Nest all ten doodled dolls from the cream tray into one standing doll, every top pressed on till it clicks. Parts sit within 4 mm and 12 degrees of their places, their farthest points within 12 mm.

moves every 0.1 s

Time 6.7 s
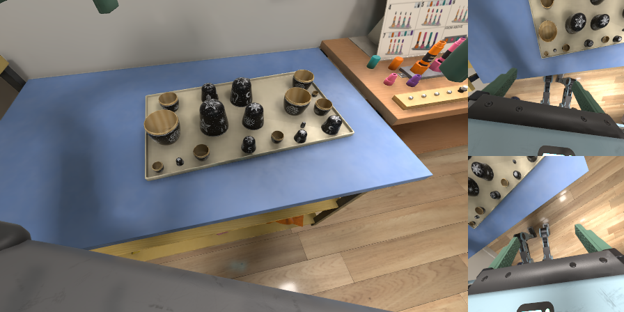C556 R559523282500600501599500484110e621500247 L458518306501600500599500484110e393500285 E509557

hold
B502502505
B506505518
B511510534
B515516549
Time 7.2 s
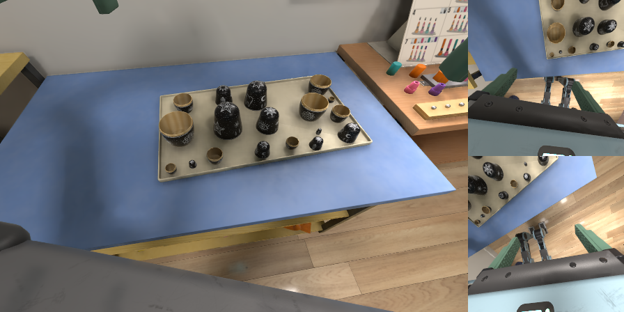C556 R559523283500600501599501484110e621500248 L458518306500600500599500484110e393500285 E509557

B518520559
B520521565
B520521565
B519519561
B516516552
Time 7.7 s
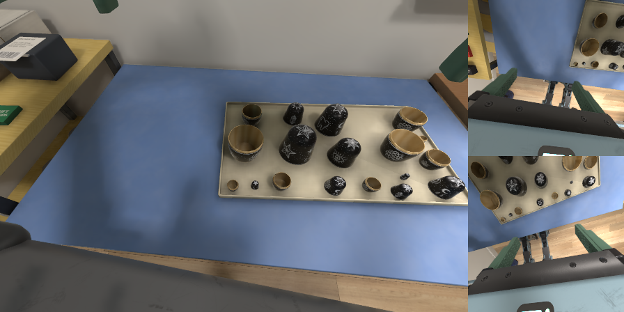C556 R559523282500600501599500484110e623500243 L458518306501600500599499484110e396500286 E509557

B512512539
B507507522
hold
hold
B500500500 E499500
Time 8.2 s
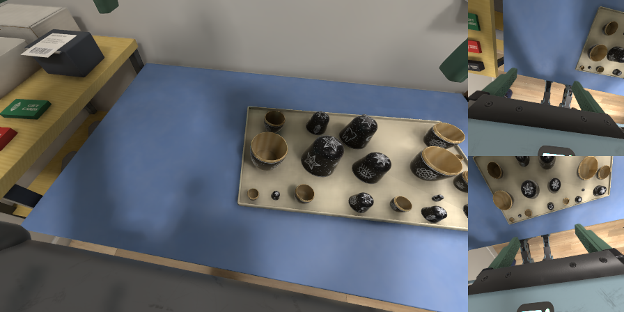C556 R559523282500600501599500484110e621500248 L458518306501600500599500484110e393500285 E509557

E486496
E459489
E425480
E396473
E380468
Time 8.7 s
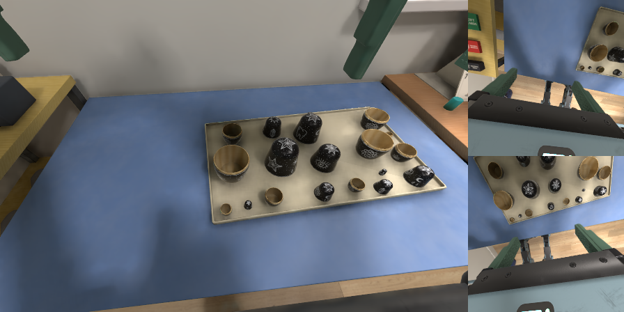C552 R545524295500600501599500510110e613502277 L440519291500600500599500510110e383501254 E494553

E382469
E402474
E437483
hold
hold
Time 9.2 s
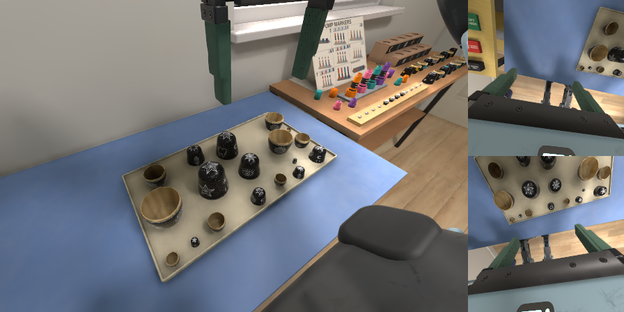C545 R510526306499600501583500555110e580504322 L420522254500600501583500555110e387503195 E467545

hold
hold
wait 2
R503498503500500500460
R507497507500500500460
R513506514500500500460
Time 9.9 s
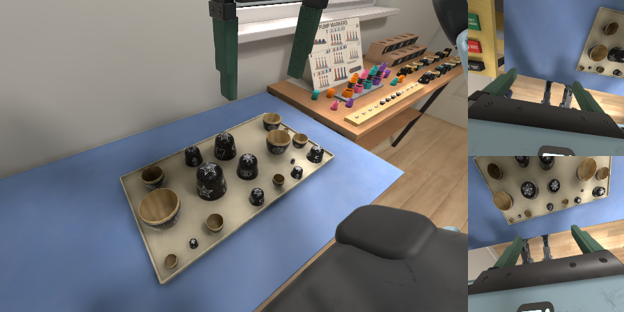C545 R511526307499600501583500556089e580504323 L420522253500600501583500556110e387503194 E466545

R519518520500500500460
R524528525500500500460
R527534526500500499462
R527538527
R526539526e533524494
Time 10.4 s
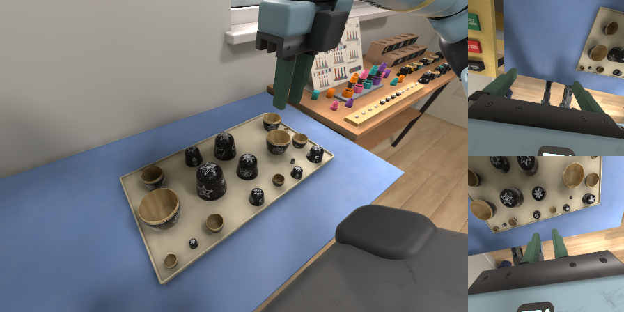C545 R524541321500600500583500556022e595518324 L420522253500600501583499556110e387503194 E466545

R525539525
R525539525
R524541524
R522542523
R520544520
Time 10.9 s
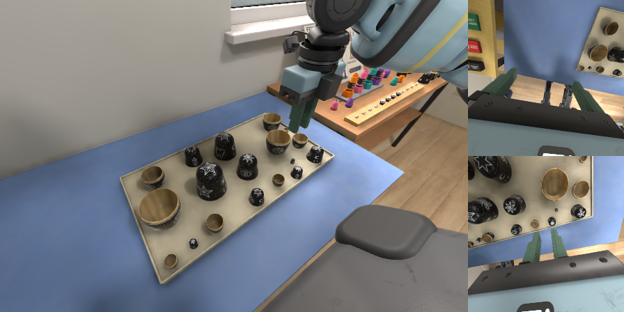C545 R538564335500600500583500556022e611531318 L420522253500600501583499556110e387503194 E466545

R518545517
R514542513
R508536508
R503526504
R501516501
